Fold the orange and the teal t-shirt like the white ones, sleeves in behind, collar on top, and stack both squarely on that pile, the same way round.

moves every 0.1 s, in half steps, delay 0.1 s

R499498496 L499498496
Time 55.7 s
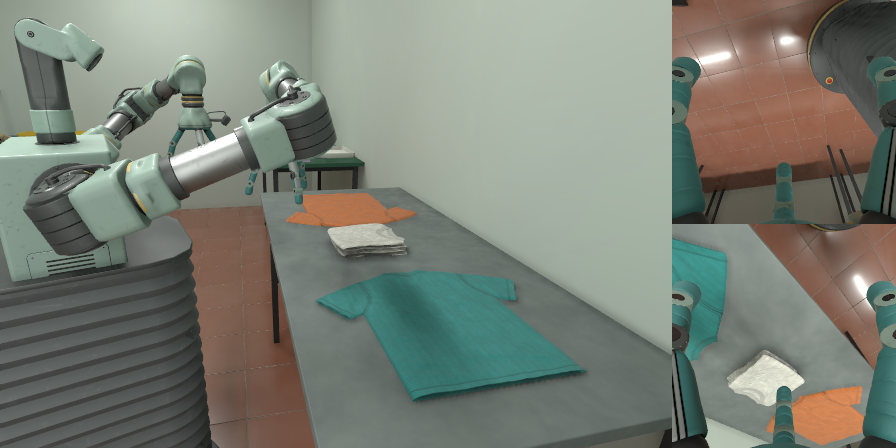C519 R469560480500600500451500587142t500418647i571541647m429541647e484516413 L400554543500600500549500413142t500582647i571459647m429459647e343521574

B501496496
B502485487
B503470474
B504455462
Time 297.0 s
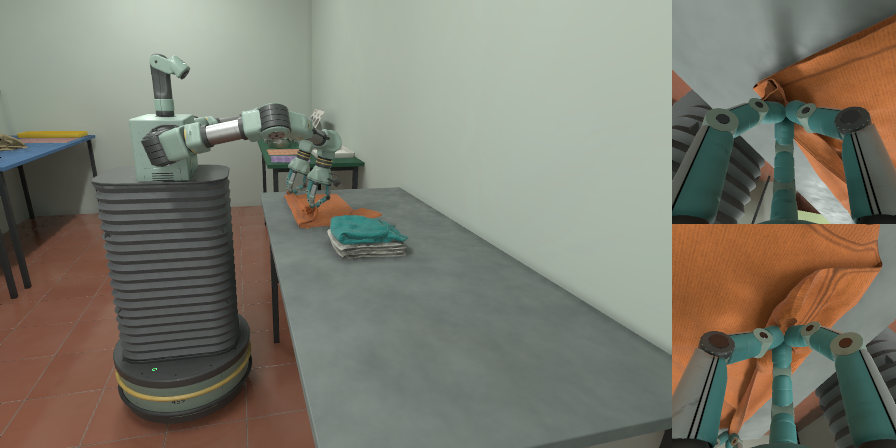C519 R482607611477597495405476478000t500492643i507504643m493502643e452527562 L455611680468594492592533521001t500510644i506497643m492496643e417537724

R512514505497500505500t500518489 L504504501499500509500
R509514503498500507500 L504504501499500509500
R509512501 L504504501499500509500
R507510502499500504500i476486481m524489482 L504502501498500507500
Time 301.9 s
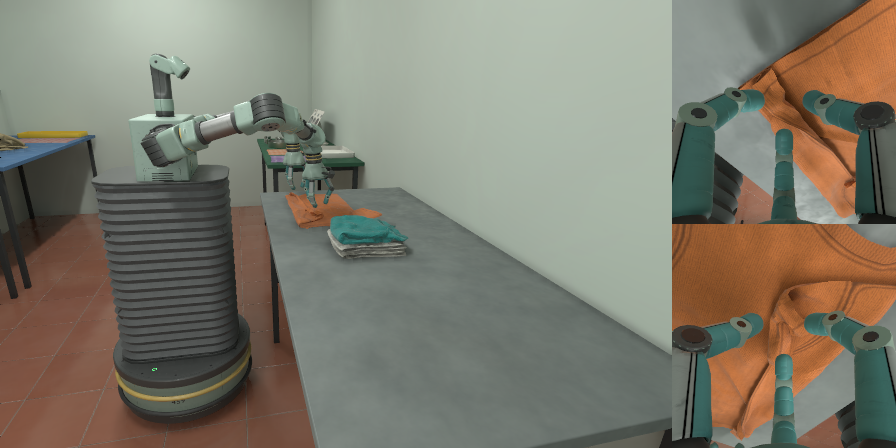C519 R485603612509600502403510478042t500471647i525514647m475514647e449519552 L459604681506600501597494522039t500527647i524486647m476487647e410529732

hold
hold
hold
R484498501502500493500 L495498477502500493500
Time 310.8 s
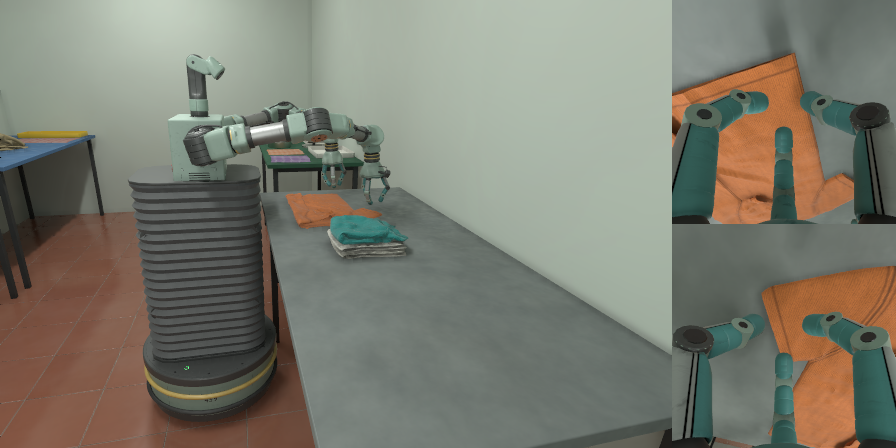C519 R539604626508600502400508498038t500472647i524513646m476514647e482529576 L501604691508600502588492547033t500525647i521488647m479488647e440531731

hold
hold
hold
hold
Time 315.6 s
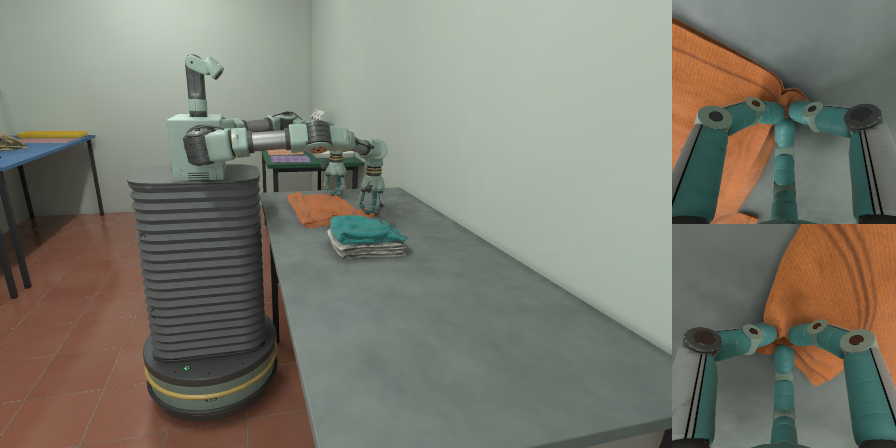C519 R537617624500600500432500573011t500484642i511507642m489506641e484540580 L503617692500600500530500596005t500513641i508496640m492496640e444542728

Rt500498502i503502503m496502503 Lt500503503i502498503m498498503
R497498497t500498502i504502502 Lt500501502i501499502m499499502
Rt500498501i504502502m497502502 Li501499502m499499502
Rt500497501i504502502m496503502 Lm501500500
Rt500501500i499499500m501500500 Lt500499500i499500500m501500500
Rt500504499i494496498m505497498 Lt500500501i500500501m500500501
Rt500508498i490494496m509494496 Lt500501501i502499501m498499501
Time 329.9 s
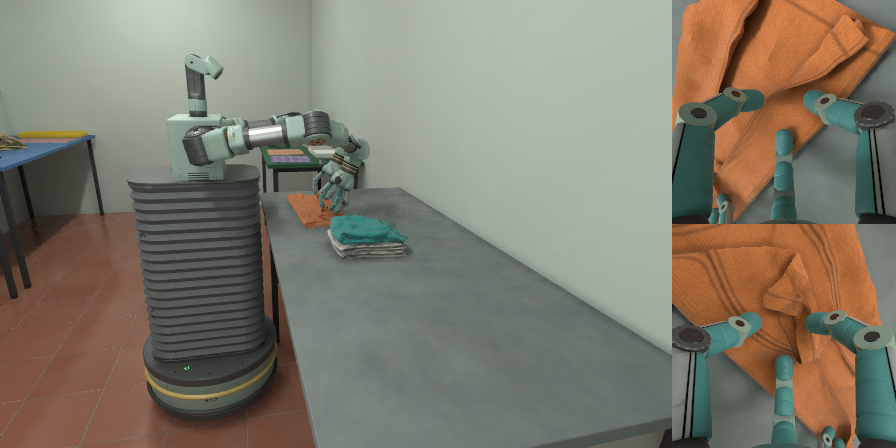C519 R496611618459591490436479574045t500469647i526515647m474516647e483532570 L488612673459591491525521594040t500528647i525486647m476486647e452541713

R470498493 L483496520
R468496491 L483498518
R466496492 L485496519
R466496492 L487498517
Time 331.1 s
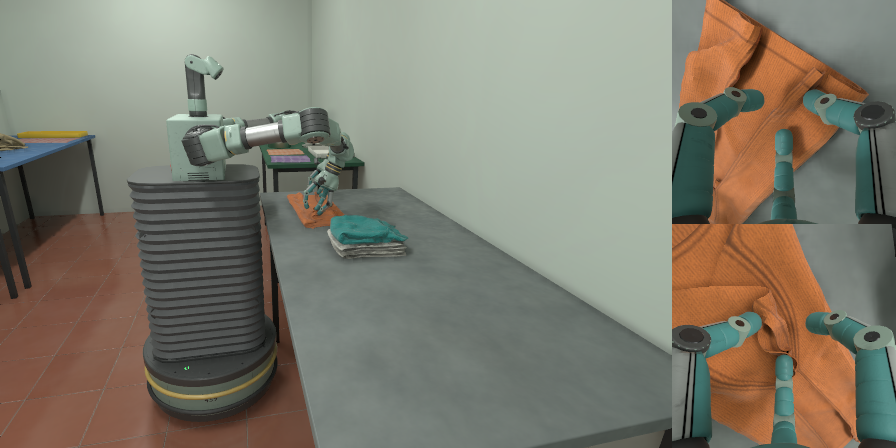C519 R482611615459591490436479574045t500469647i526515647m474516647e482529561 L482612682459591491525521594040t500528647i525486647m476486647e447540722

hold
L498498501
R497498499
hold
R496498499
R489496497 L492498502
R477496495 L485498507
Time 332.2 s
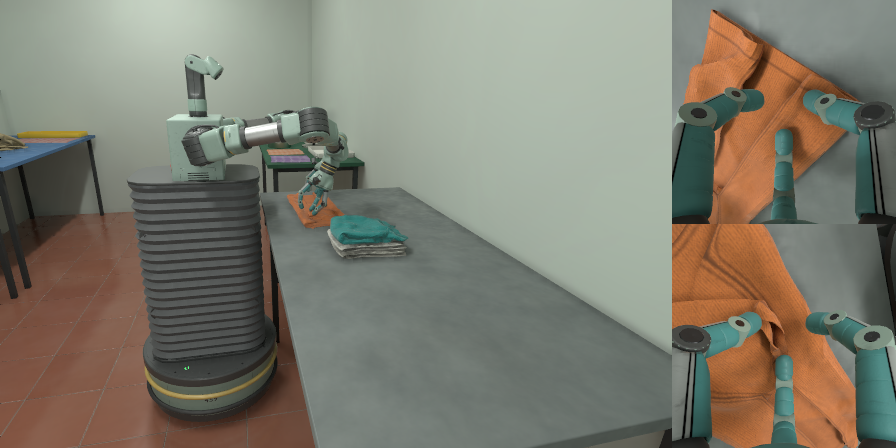C519 R477611614459591490436479574045t500469647i526515647m474516647e482529558 L479612685459591491525521594040t500528647i525486647m476486647e445540725

R466498492 L475498502
R468498493 L474498498
R470498493 L474498498
R473498494 L473498496
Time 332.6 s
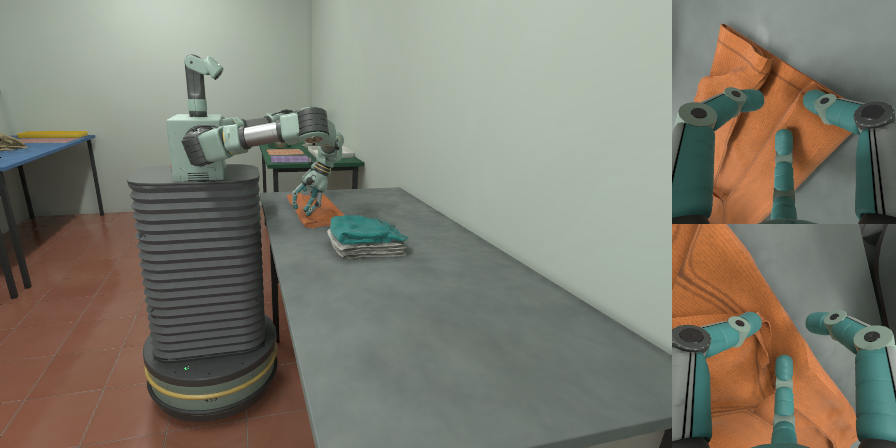C519 R471611613459591490436479574045t500469647i526515647m474516647e481528556 L475612685459591491525521594040t500528647i525486647m476486647e443540728

R477498495 L473498496
R479498494 L473498496
R484498495 L475498495
R488498495 L480498496
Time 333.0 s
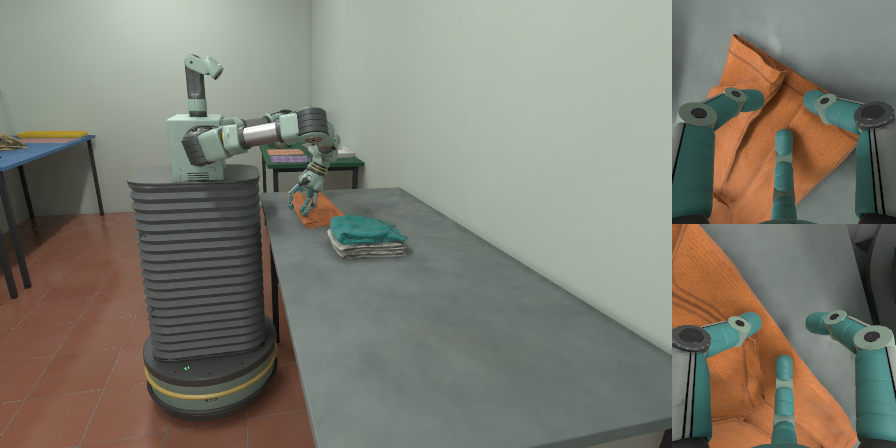C519 R468611612459591490436479574045t500469647i526515647m474516647e481528554 L471612684459591491525521594040t500528647i525486647m476486647e441540731

R493496498503496495500 L482496495503500495500
R495494497506492492500 L486494494503500489500
R499490496508488487500 L486490494503500484500
R500486494508486485500t500501500 L487486492505498482500
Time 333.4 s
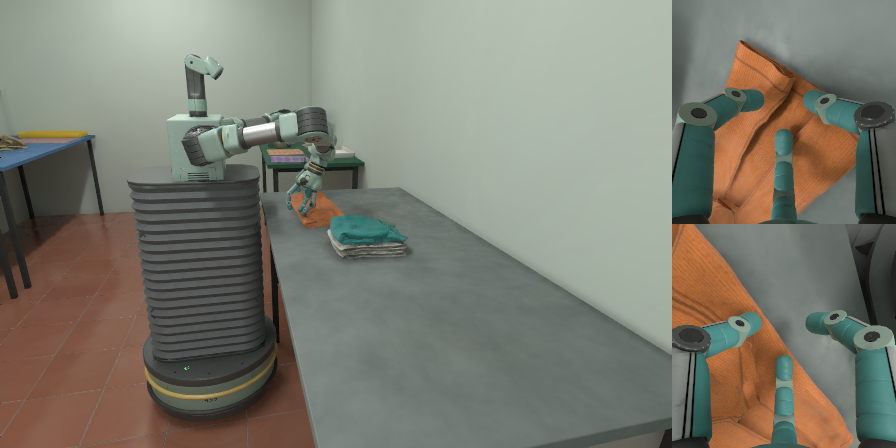C519 R467611611462592491434480572045t500469647i526515647m474516647e481528553 L469612684462592492526519595040t500528647i525486647m476486647e440540733

R504484492507486483500 L488482489505498482500
R504482492507486483500 L487480487504498480500
R508480493508486485500 L489478485504500480500
R510478493508484485500t500501500i499500500m501499500 L491476484505500482500
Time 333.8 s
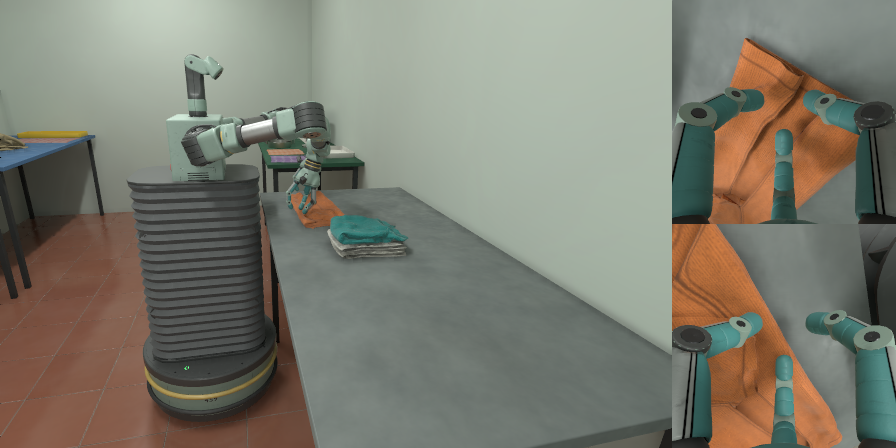C519 R468609610471595492427483566044t500470647i526515647m474516647e479525551 L467609682472596494527514595040t500528647i525486647m476486647e437538736

R512476492508484485500 L493474483505500482500
R514474491508484485500 L495470483505498482500
R518474490510486484500 L496470480505498482500e496474499
R520474491508486485500 L496470480503498482500
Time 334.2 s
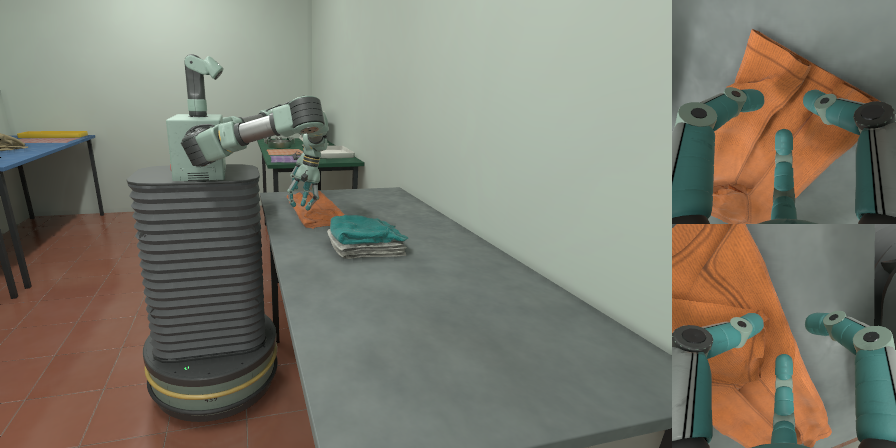C519 R471605609480598494420487558043t500471647i525515647m474515647e477521548 L467606680483598496528508596040t500528647i525486647m476486647e435535737

R515480493506490487500 L498476486502500487500
hold
R502494499 L497494499
hold
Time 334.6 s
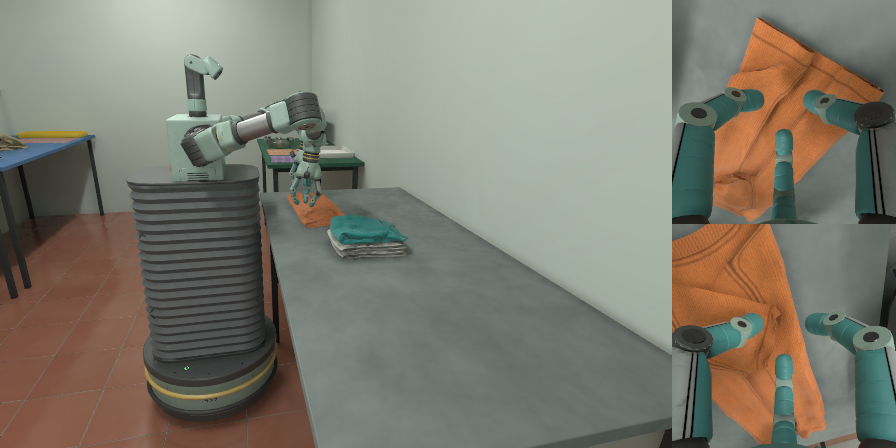C519 R473602608486599497416490553042t500471647i525515647m475515647e476518545 L467602677490599498528505596040t500528647i525486647m476486647e435532737

hold
L497498499
R507498496500496500500i500499500 L499498496
R530498488501484497500 L498498492
R551498482503474495500 L499498490502500499500
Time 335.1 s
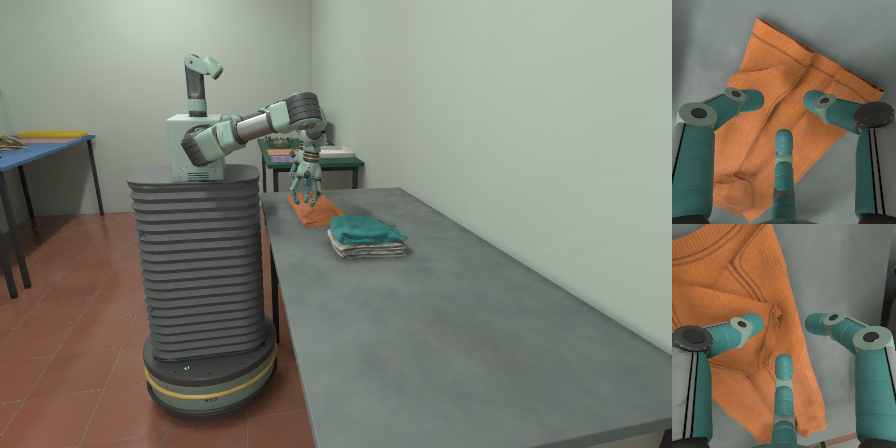C519 R474602608487599497416490553042t500471647i525515647m475515647e476518545 L467602677490599497528505596040t500528647i525486647m476486647e435532737

R564500477504466494500 L500498485501500497500
R562500476504466494500 L499496484
R560500477504464492500 L498496482
R556500478504466492500t500501500i499500500m501499500 L498496482501500497500
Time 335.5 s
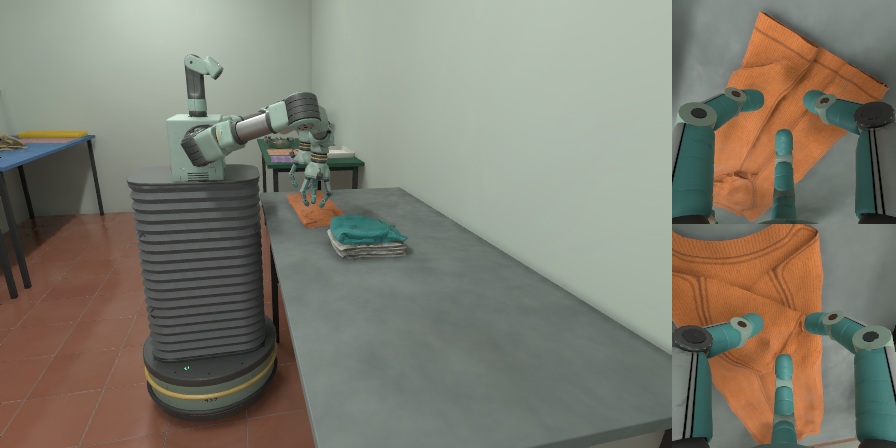C519 R483603605489599497408491538042t500471647i526514647m475515647e475518543 L467602675491600498528504596040t500528647i525486647m476486647e436531736

R553500481504464492500 L500498479
R549500482504466492500 L501498477501500496500
R543502484504464492500 L500498473
R539502485504466492500 L499498471
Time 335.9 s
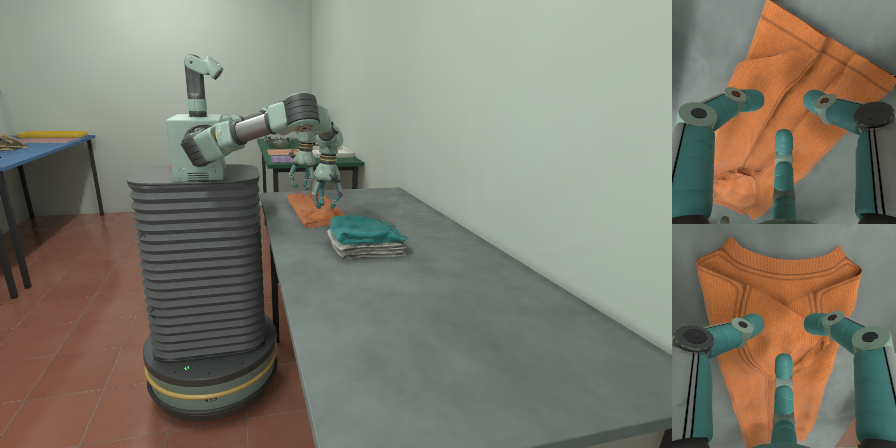C519 R493603602494600498402494519041t500472647i525514647m475514647e474519541 L467602672492600499528504596040t500528647i525486647m476486647e438531733

R534502487504464494500e499500498 L500498468499500498500
R532504488504468494500e501504497 L500498466501500497500
R528508489503474495500 L502498466
R526514490501480497500 L499498465501500497500
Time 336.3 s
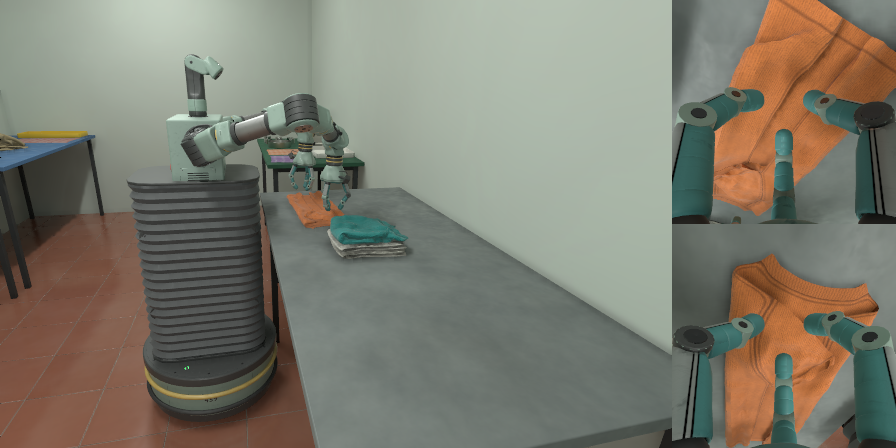C519 R499604600497600499400497498040t500472647i525514647m475514647e474519540 L468602667493600499528503596040t500528647i525486647m476486647e440532730

R522520491501482497500 L501498464
R523524493501482497500 L500498462499500496500
R519528494501484497500 L500498462
R515528495499484498500 L500498462
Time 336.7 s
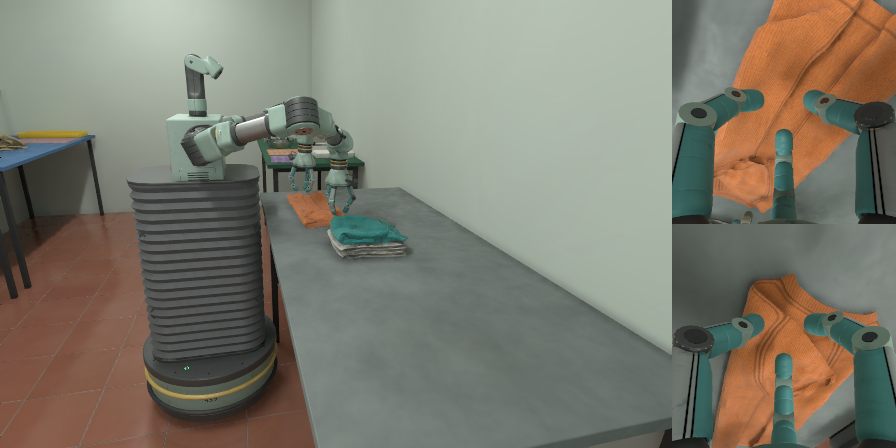C519 R504607598499600500401499487040t500472647i525514647m475514647e475521540 L468602661495600499528502596040t500528647i525486647m476486647e444532725

R510526497499484498500 L500498466501500497500
R506522498499486498500 L500496468
R501518497 L501496470501500497500
R499514498 L501496470
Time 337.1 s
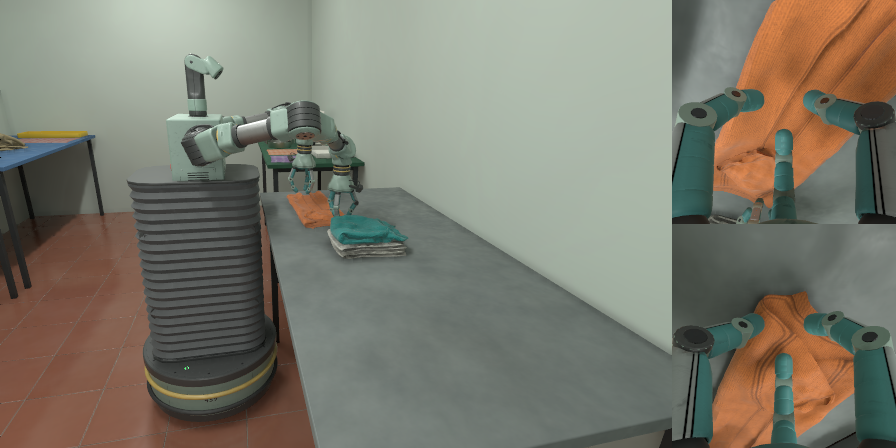C519 R506612597500600500402500478040t500472647i525514647m475514647e476524540 L469602655496600499528502596040t500528647i525486647m476486647e447532721

R498510501 L500498473501500496500
R498510501 L498498475
R498508501 L498498480
R498508501 L498498482499500498500
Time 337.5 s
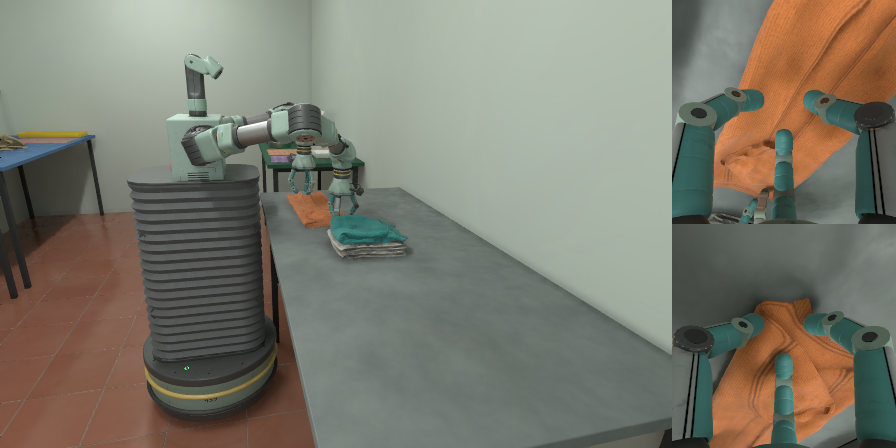C519 R507615597500600500403500476040t500472647i525514647m475514647e477526540 L469602650498600500528501596040t500528647i525486647m476486647e449532716

R496506501 L499498484499500498500
R496506501 L500498485
L500498485501500496500
R498504501 L499498490
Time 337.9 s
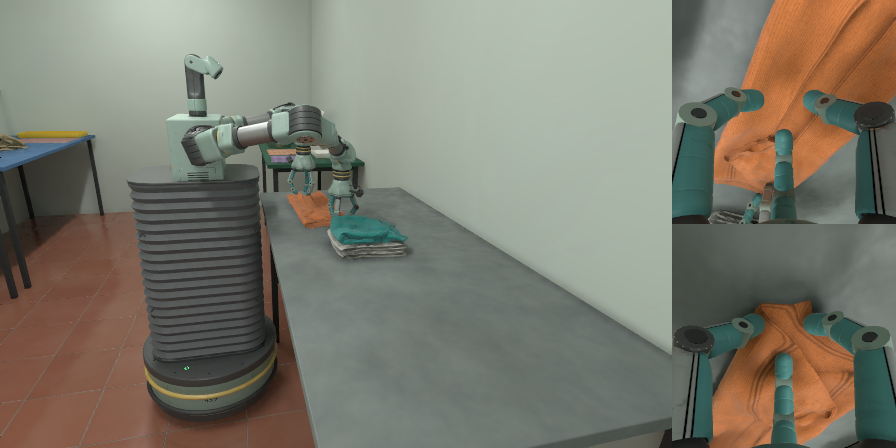C519 R507616597500600500403500477040t500472647i525514647m476514647e477527540 L469602647499600500528500596040t500528647i525486647m476486647e450532714

Rm500501500 L499498492
R497504499
Rt500500499
Rm499501500
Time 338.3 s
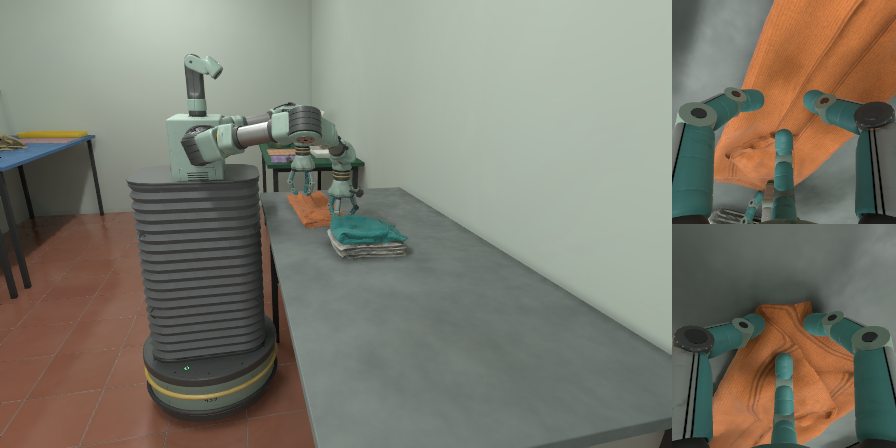C519 R507616597500600500403500477039t500472647i525514647m476514646e477527540 L469602646500600500528500596040t500528647i525486647m476486647e451532712

Rt500499500
Rt500501501i498499500m501499501
Rt500505499i492495497m507496498
Rt500512496i483490493m516491494
Rt500517493i479488489m521488490
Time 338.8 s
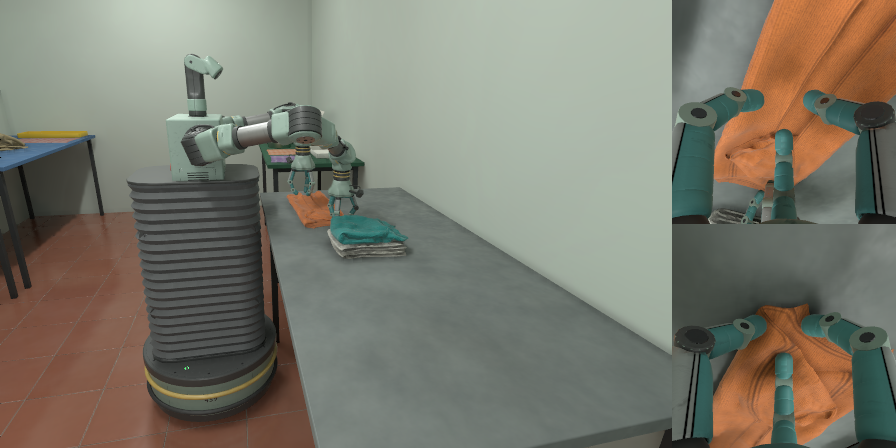C519 R506616597500600500403500476032t500475646i521512645m479512645e477527540 L469602646500600500528500596040t500528647i525486647m476486647e451532712

Rt500510496i487493494m513492494
Rt500502500i498499500m503498500
Rt500499502i501501503m499501502
Rt500498502i503502503m497502502
Rt500496503i506504504m494504504
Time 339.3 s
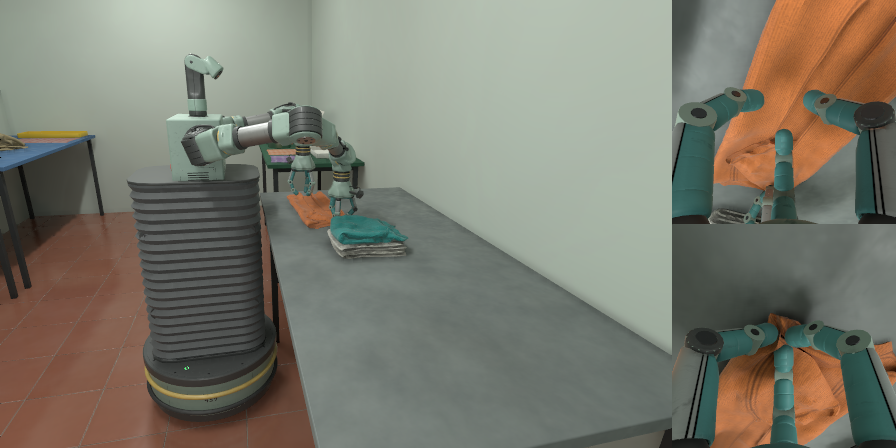C519 R506617597500600500403500477008t500485643i509505641m490505641e477527540 L469602646500600500528500596040t500528647i525486647m476486647e451532712

Rt500494503i509505504m492505504
Ri506504504
Rt500501500i499499500m499500501
Rt500506498i493496497m504497499
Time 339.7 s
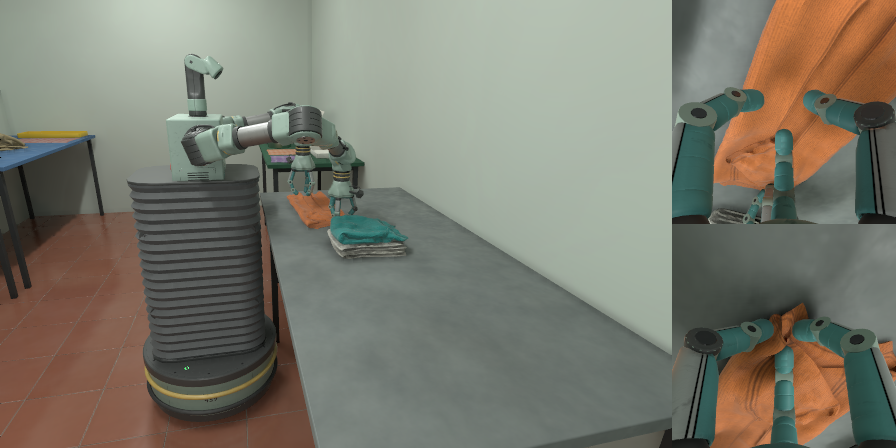C519 R507616597500600500403500477020t500480646i516509645m486508644e477527540 L469602646500600500528500596040t500528647i525486647m476486647e451532712

Rt500508497i490494495m507495497
Rt500507497i490495495m508495496
Rt500509496i489494494m511494494
Rt500509496i489494494m512494494
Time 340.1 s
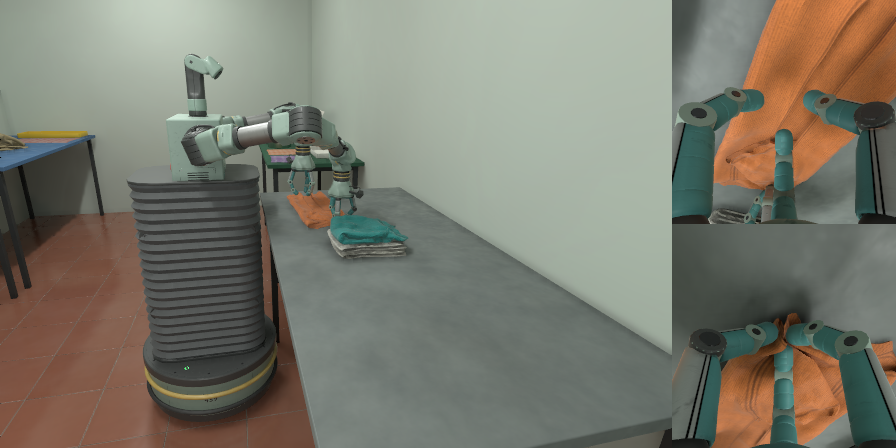C519 R506617597500600500403500477008t500486644i509505642m489505643e477527540 L469602646500600500528500596040t500528647i525486647m476486647e451532712

Rt500514493i483491489m517491489
Rt500516491i481489487m519489487
Rt500518490i478488484m522488484
Rt500519489m522488483
Ri478487483m523488483
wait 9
R498494501 L499498496
R498490501 L499498490
R498488501 L501498483
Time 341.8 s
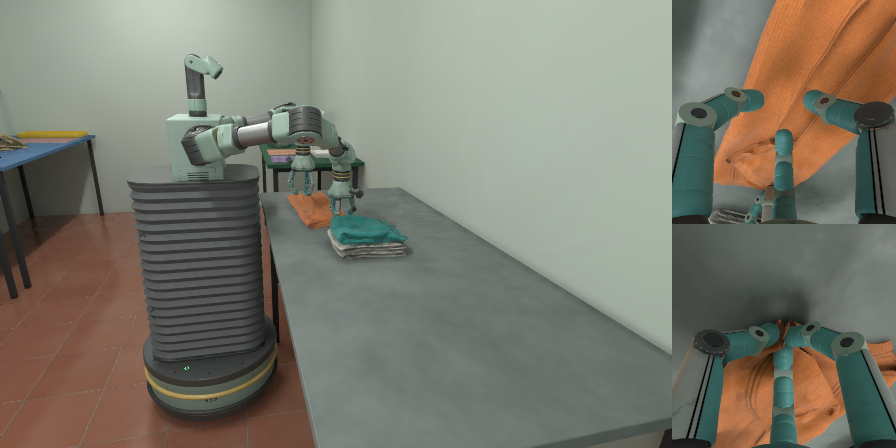C519 R506616597500600500403500477004t500488644i507504642m491504643e477527540 L470602645500600500528500596040t500528647i525486647m476486647e451532712

R498488501 L502498480
R498490501504498505500 L503498476
R498492501510498512500 L504498473
R500494500514496517500 L505498469
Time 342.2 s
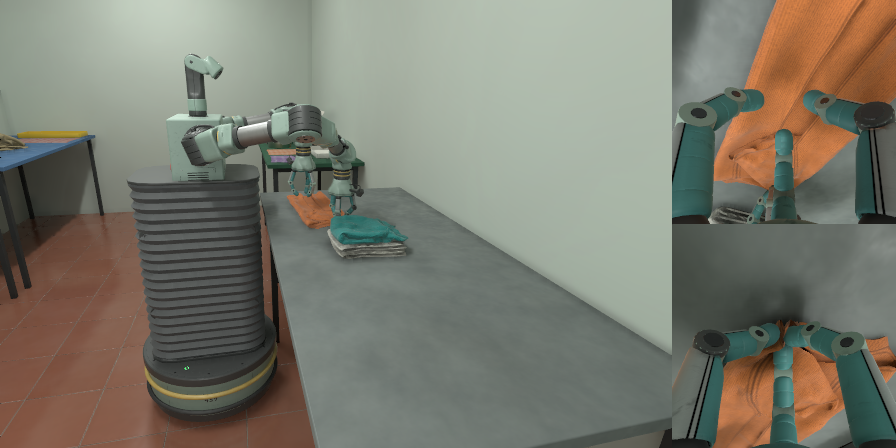C519 R507615597499600501403499476004t500488644i507504642m491504643e477526540 L470602642500600500528500596040t500528647i525486647m476486647e452532709

R499494498516498518500 L506498467
R500494500516496518500 L506496460
R499496498516498518500 L507496458
R498496501514496519500 L509496451
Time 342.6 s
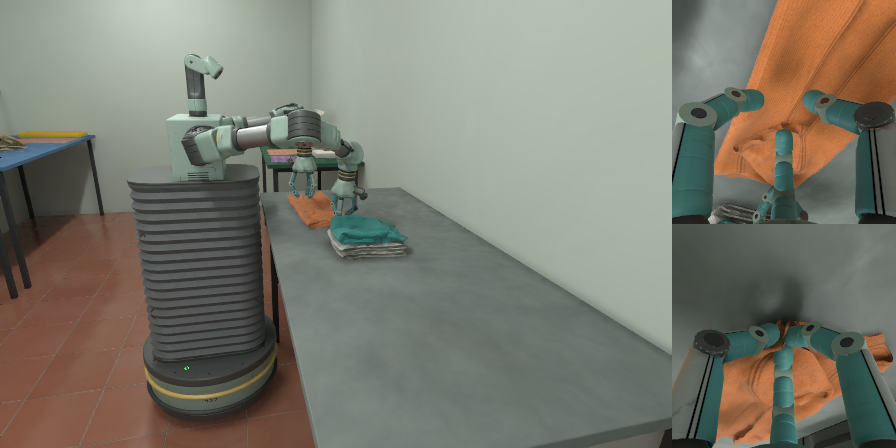C519 R507615597488599510404491474004t500488644i507504642m491504643e476529537 L472602636500600500528500596040t500528647i525486647m476486647e454532704

R500496500514498519500i477487483 L510498446
R500496500514496519500 L511500442
R500496500516498518500 L512500439
R499496498516498518500t500519488 L513502435
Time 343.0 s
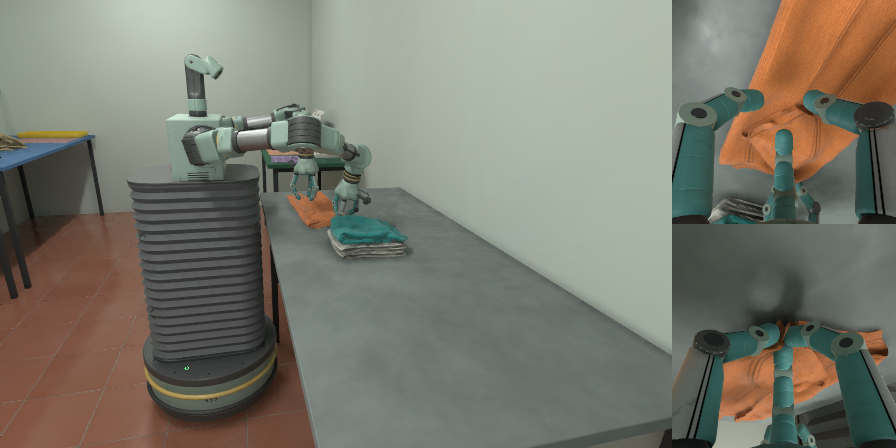C519 R507614597478596518406483471004t500488644i507504643m491504643e477533536 L474603627500600501528499596040t500528647i525486647m476486647e457532695

R499498498516498518500m523487482 L513502435
R500496500514496519500 L512506433
R498498501514496517500 L513506435
R499496503510498512500i477487482 L513508437
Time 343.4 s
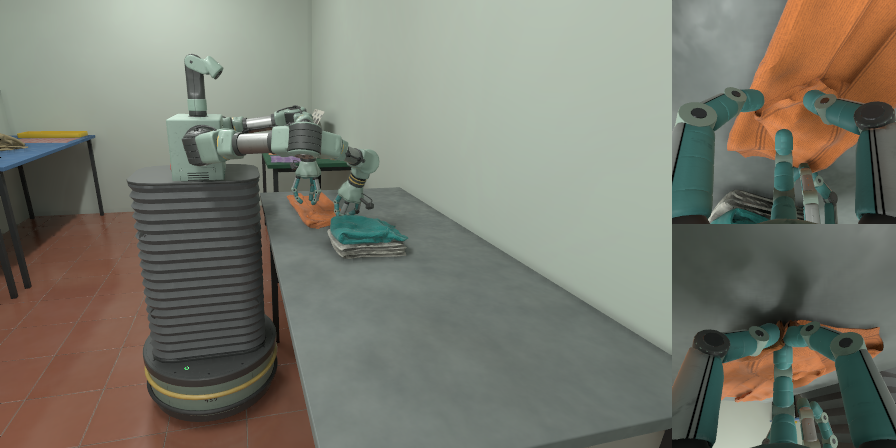C519 R507614597467591526408476468004t500488644i507504643m491504643e477537535 L476603616500600501528499596040t500528647i525486647m476486647e459534684

L512506439
L511508442
L508506447
L508506453
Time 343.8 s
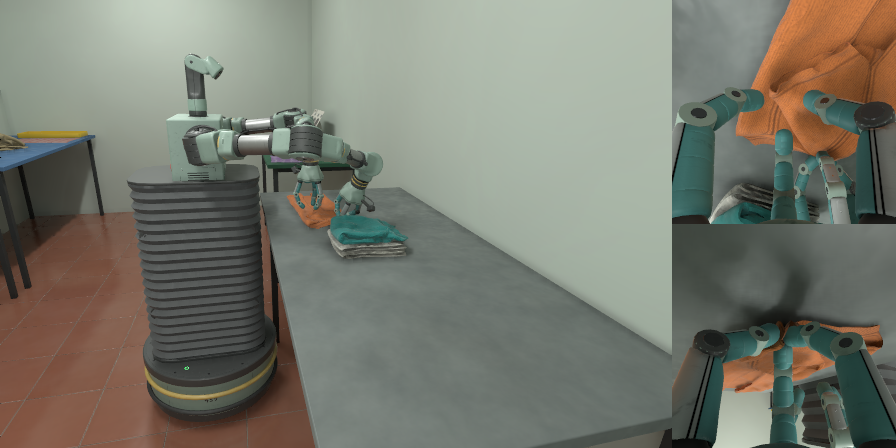C519 R507614597463589529410473467004t500488644i507504643m491504643e477539536 L479605605500600501528499596040t500528647i525486647m476486647e459535673

L507506458
L507506462
L505504465
L505504469
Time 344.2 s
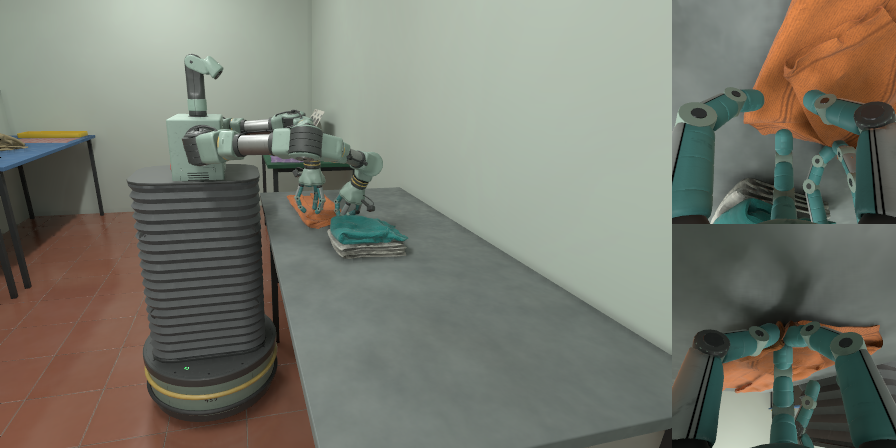C519 R507614597464589529410474467004t500488644i507504643m491504643e477539536 L480607598500600501528500596040t500528647i525486647m476486647e459537665

L504502473
L503502482
hold
hold
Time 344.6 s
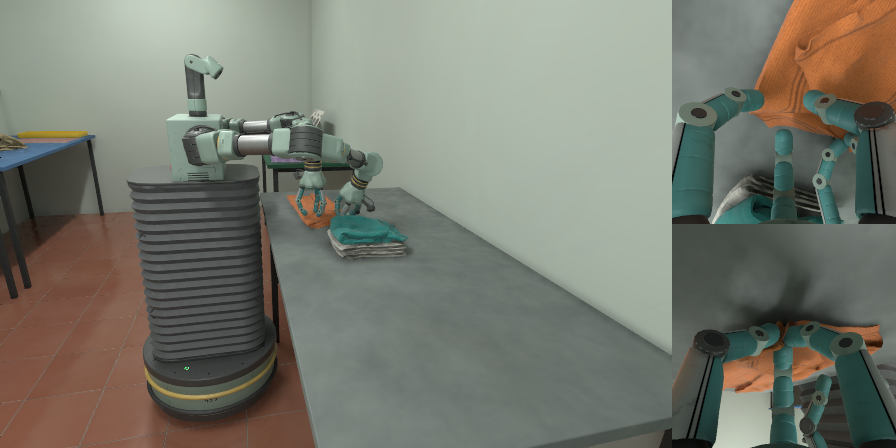C519 R507614597464589529409474467004t500488644i507504643m491504643e477539536 L481607593500600500528500596040t500528647i525486647m476486647e458538660

hold
hold
R496498501
L497496503
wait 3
L499506498
L502514493
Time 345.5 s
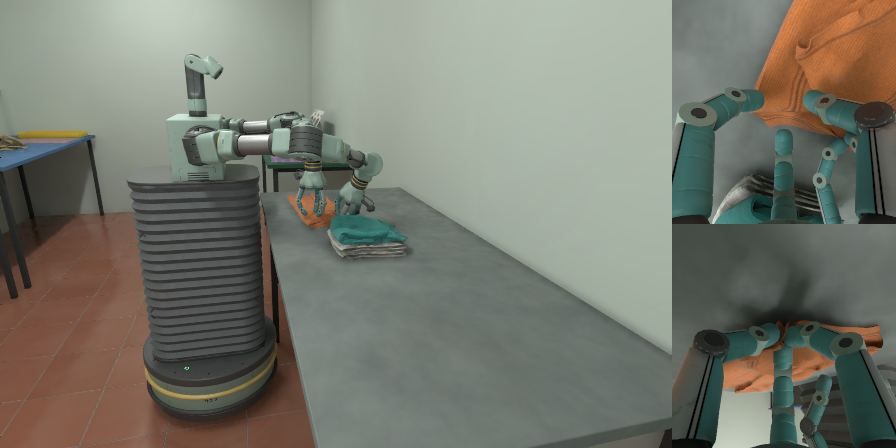C519 R507614597464589529409474467004t500488644i507504643m491504643e477539536 L482607594500600500528500596040t500528647i525486647m476486647e458538659

L503522489
L503522489
L499520492
L501518496
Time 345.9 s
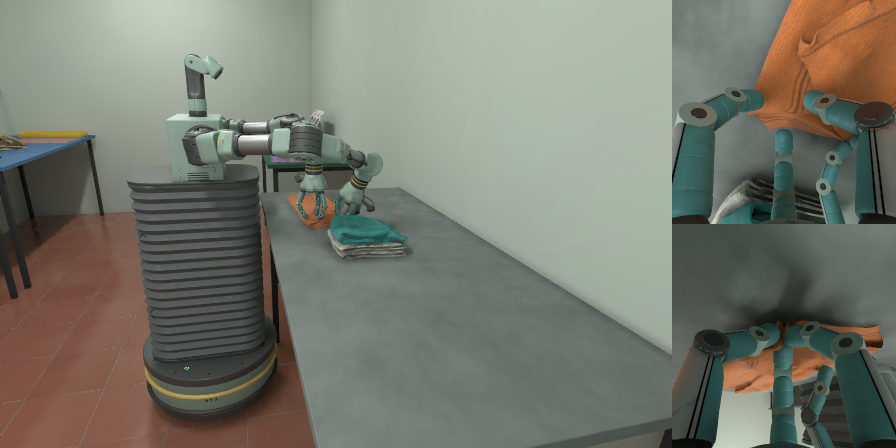C519 R507614597464589529409474467004t500488644i507504643m491504643e477539536 L482611592500600500528500596040t500528647i525486647m476486647e458540657

L497516499
L498516501
L496514501
L499512503
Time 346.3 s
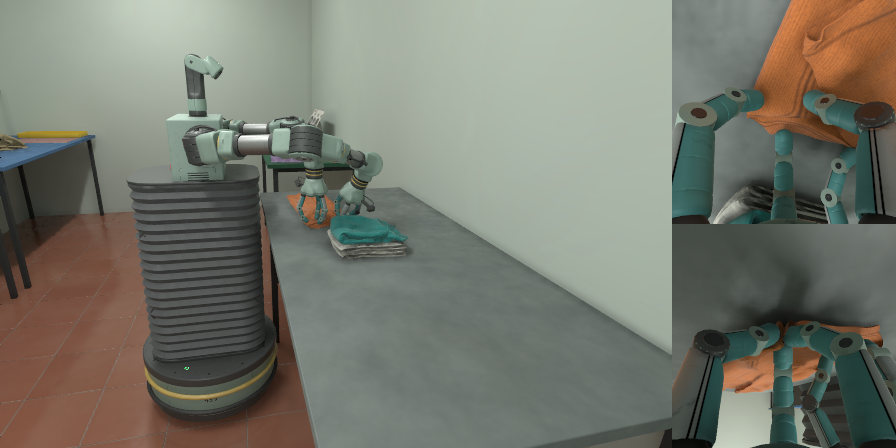C519 R507614597464589529409474467004t500488644i507504643m491504643e477539536 L483614591500600500528500596040t500528647i525486647m476486647e458543656

L499508503
L499506503
L496504501
L498504501
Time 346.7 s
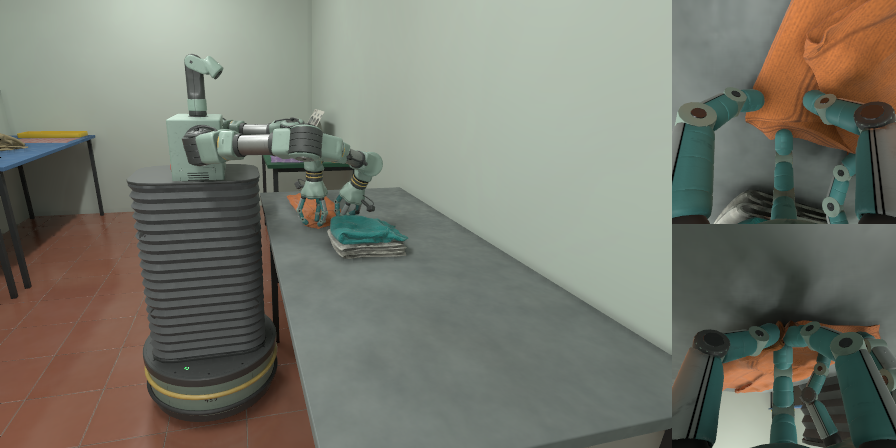C519 R506614597464589529409474467004t500488644i507504643m491504643e477539536 L483616591500600500528500596040t500528647i524486647m476486647e458544656

L498504501
L499504503
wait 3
Lt500498499i498501499m503502499
Lt500493498i492505497m509505497
Lt500489496i487508495m514508494
Lt500488496i486508495m514508494
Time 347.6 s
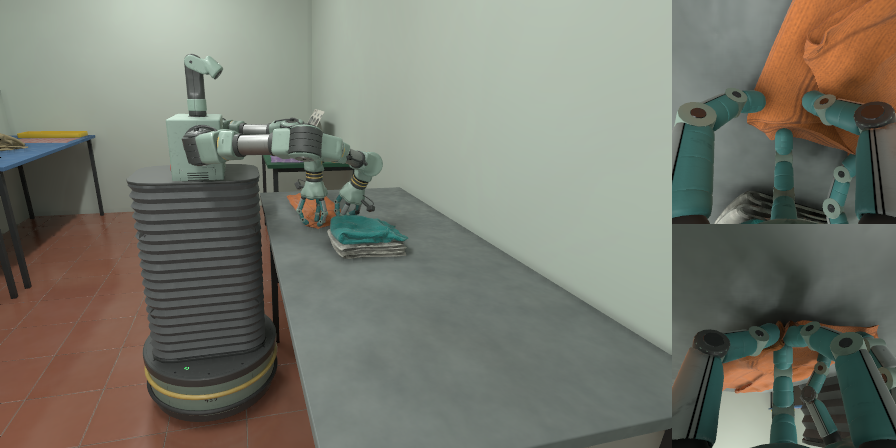C519 R507614597464589529409474467004t500488644i507504643m491504643e477539536 L483616591500600501528500596035t500526646i522487645m479488646e458544656

Lt500493498i492505497m508505497
Lt500498501i499501501m501501501
Lt500501502i502498503m498498503
Li502498502m497498502
